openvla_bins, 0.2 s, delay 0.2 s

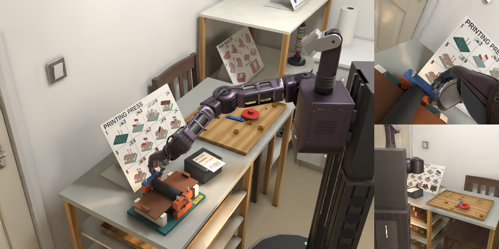R -117 186 1627, -6 85 53, -80 -36 48, 17, tips 13 23 104, 20 53 105, 6 53 105, -8 35 47, -18 34 43. Base. Camera 1153, 0 -84 -55

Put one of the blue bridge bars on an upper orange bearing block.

128 128 128 128 128 128 95 128 127 128 128 129 128 128 129 128 128 128 131 128 128 130 128 128 128
